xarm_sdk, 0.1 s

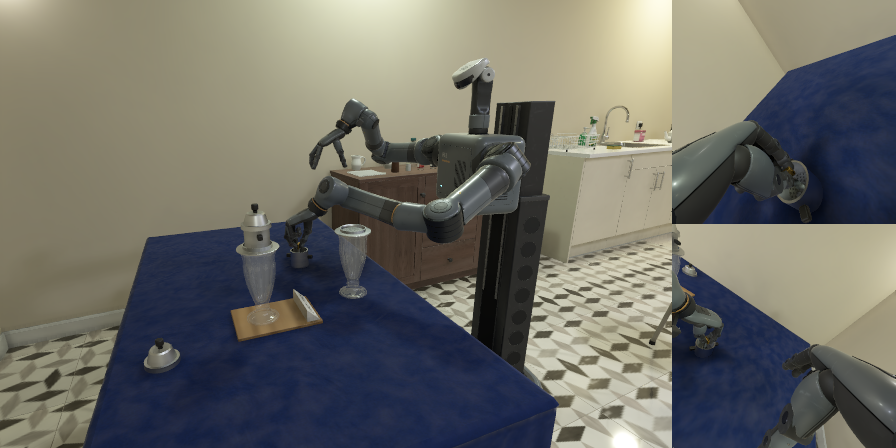R 520 -219 1049, 0 0 -100, 100 0 0, 96, tips 17 -13 122, 29 106 123, 6 107 125, -18 107 121. L 663 14 828, 5 -6 -100, -93 35 -6, 0, tips 16 -40 124, 24 -57 125, 6 -56 124, -14 -43 56. Base. Camera 758 1176 1232, -18 -94 -28, -98 19 -1
right.set_servo_cartesian([519.5, -219.2, 1049.4, -179.9, 0.0, 90.0])
right.set_gripper_position(850)
right.move_thumb(16.8, -12.7, 121.9)
right.move_index(29.1, 105.9, 123.5)
right.move_middle(5.6, 107.0, 124.6)
right.move_ring(-18.0, 106.8, 121.1)
left.set_servo_cartesian([662.8, 14.1, 827.7, -176.3, -2.3, -110.9])
left.set_gripper_position(0)
left.move_thumb(15.7, -40.4, 123.5)
left.move_index(24.3, -56.5, 125.0)
left.move_middle(5.6, -56.0, 123.8)
left.move_ring(-13.6, -43.0, 56.3)
base.move(0.0, 0.0, 0.0)

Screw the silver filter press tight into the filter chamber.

right.set_servo_cartesian([518.9, -219.3, 1050.0, -180.0, 0.0, 90.0])
left.set_servo_cartesian([662.6, 13.3, 829.6, -176.1, -1.7, -89.9])
left.move_thumb(23.3, -77.7, 103.4)
left.move_index(22.4, -33.8, 114.0)
left.move_middle(5.6, -38.4, 113.2)
left.move_ring(-13.5, -43.1, 56.3)
